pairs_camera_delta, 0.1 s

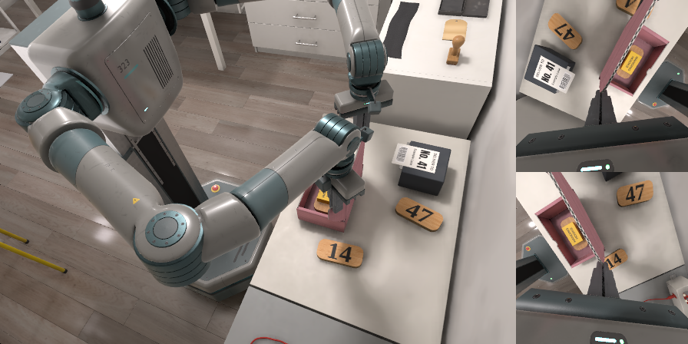R 190 82 848, 18 56 81, 49 66 -57, 2. L 278 -93 952, 18 57 80, -96 28 2, 2. Base. Camera 930, -17 -56 -81

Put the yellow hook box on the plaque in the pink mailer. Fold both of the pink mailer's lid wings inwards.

R: position x=-3 y=-4 z=+5 rotation rx=+2.2 ry=+7.3 rz=+10.5 grip=-2 | L: position x=-7 y=+3 z=+0 rotation rx=-2.2 ry=-7.4 rz=-10.5 grip=-2 | base forward=+0 left=+0 turn_left=+0.0
